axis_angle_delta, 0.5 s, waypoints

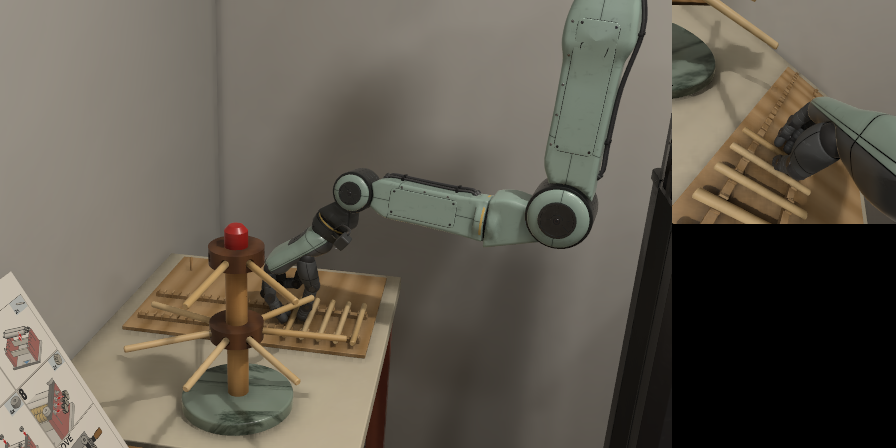R 527 -61 29, -7 0 -100, 100 0 -7, 13, tips 20 40 149, 31 73 150, 8 73 150, -13 48 80. Camera 246 1213 712, 15 -92 -36, -98 -17 3

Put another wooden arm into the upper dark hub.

position: 0.0 0.0 0.0; gripper: 0.0; thumb: 0.1 1.0 -0.2; index: -0.1 -0.8 -0.1; middle: -0.1 -0.7 -0.1; ring: 0.0 0.1 -0.1
